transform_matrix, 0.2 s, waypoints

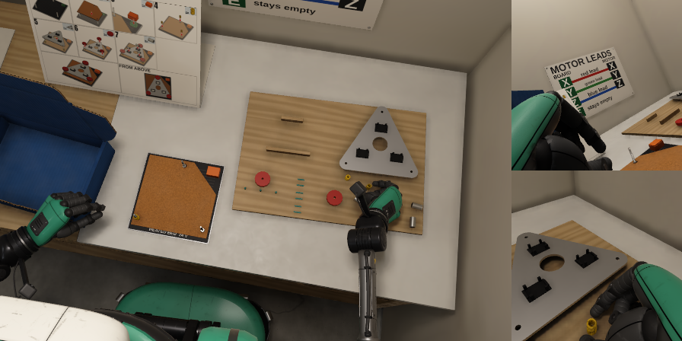R 471 -472 26, 50 28 -82, 48 -88 0, 11, tips 15 29 124, 15 65 126, 6 44 74, -10 40 66, -22 39 59. L 314 130 133, 43 -63 -65, -59 34 -73, 0, tips 15 -36 125, 16 -57 125, 6 -44 74, -10 -40 66, -22 -39 60. Base. Camera 124 -239 1146, 30 4 -95, 12 -99 0
right matrix: 0.719 0.480 0.503 0.471 0.392 -0.877 0.276 -0.472 0.574 -0.001 -0.819 0.026; gripper: 0.011; thumb: 0.015 0.029 0.124; index: 0.015 0.065 0.126; middle: 0.006 0.044 0.074; ring: -0.010 0.040 0.066; little: -0.022 0.039 0.059
left matrix: -0.677 -0.595 0.433 0.314 -0.699 0.338 -0.630 0.130 0.228 -0.729 -0.645 0.133; gripper: 0.000; thumb: 0.015 -0.036 0.125; index: 0.016 -0.057 0.125; middle: 0.006 -0.044 0.074; ring: -0.010 -0.040 0.066; little: -0.022 -0.039 0.060
base: 0.000 0.000 0.000

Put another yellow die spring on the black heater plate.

right matrix: 0.719 0.479 0.504 0.471 0.392 -0.878 0.275 -0.472 0.574 0.000 -0.819 0.027; gripper: 0.003; thumb: 0.015 0.034 0.124; index: 0.015 0.059 0.126; ring: -0.010 0.040 0.065; little: -0.021 0.038 0.059
left matrix: -0.676 -0.595 0.434 0.315 -0.701 0.339 -0.628 0.130 0.227 -0.729 -0.646 0.133; thumb: 0.015 -0.036 0.124
